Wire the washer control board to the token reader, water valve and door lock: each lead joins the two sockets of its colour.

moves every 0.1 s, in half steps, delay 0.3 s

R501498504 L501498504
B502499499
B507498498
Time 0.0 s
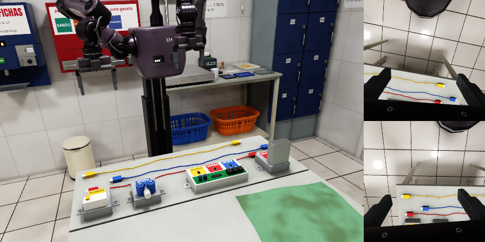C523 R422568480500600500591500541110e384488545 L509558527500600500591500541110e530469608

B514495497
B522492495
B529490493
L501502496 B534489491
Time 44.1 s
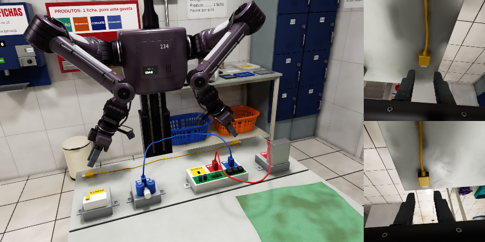C523 R416623441449584483533500405031e400512452 L553623489551585517468500595031e563510495

R496516500498500508500e543504490 L504516502502500490500e465508474
R494528498495500514500e567514483 L508526502505500484500e446520461
R492536498493500518500e575532480 L510534502507500482500e442534457
R494536500493498516500 L508536502505500484500
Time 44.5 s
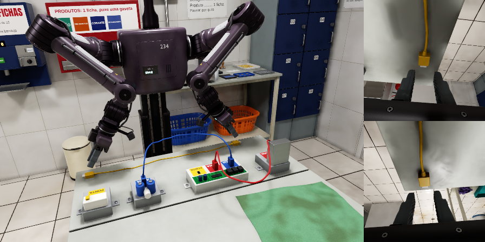C523 R415624441448583482533500405031e401513451 L553624490552583518468500595031e562510494

R496530502495498512500 L504530502505500488500
R498520504498500506500 L502520504502500494500
R498510502 L500512504
R500504502
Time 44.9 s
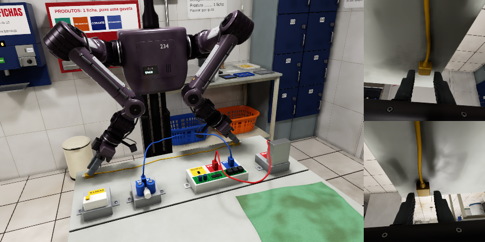C523 R414631440438576478533500406031e415518448 L555631489562575521468500595031e551517485

hold
hold
R500498502500500500469 L502500502500500500469
hold
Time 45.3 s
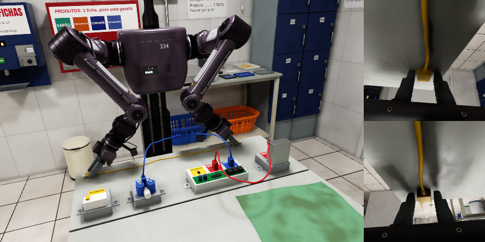C523 R414634441437575478533500406031e418522447 L555634490563574522468500595031e549520484

L500500502
R500500502
hold
hold
hold
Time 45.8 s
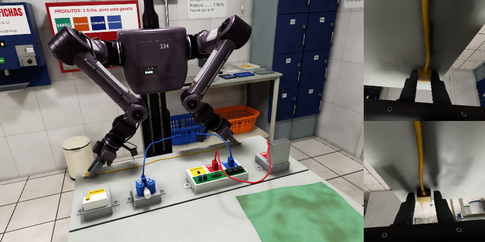C523 R414634441437575478533500406029e418522447 L555634490563574522468500595021e549520484

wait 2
R502490502502500496500 L498490502498500506500
R504480504503500488500 L496480502495500512500
R504468504505500478500 L492468504493500520500
R504460504509500470500 L484460505491500528500
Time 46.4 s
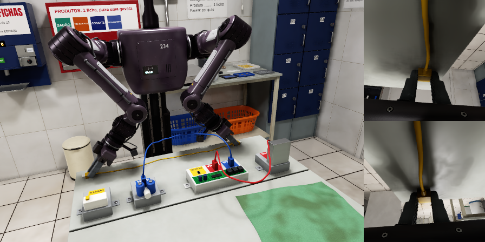C523 R414634441437575478533500406021e418522447 L555634490563575522468500595021e549520483

R506456506514500463500 L477456511488502535500
R506456504514500457500 L473456517488502541500
R504458502514498453500e344498581 L469460521488502541500e603480609
R502464502514498453500e344538591 L465464524486502541500e610518619
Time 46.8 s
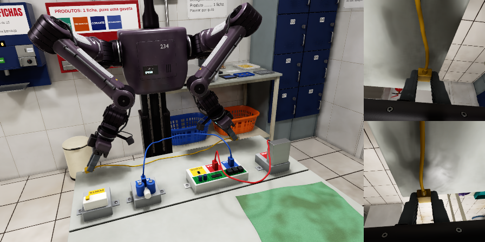C523 R415627441452586483533499406021e403513450 L552626490549586517468500595021e559511491

R502466502516498453500e362574592 L463468524486502541500e606546627
R502468500516498455500e392588587 L463468520488504541500e588560628
R504474494516498455500e426584575 L455474510488504543500e563564615
R508480490516498455500e455568556 L444480497488502543500e544568592
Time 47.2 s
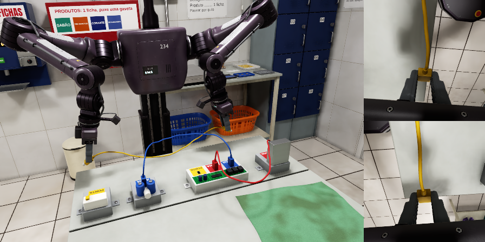C523 R416618441486599493534498406021e369512468 L545618495519598506470499595021e582506515

R515488485516498457500e476546533 L431490483488502545500e527570561
R519496477516498457500e489528512 L421496470488504547500
R521500475516500457500 L418498462488504547500
R523498473514500457500 L416498456488504547500
